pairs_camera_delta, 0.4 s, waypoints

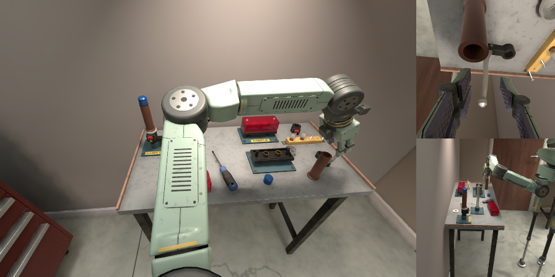R 433 22 572, 50 52 69, -28 -66 69, 40. Base. Camera 1345, 0 -76 -65

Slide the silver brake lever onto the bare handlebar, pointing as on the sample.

position x=+20 y=+16 z=+23 rotation rx=+0.1 ry=+0.0 rz=+0.1 grip=-4
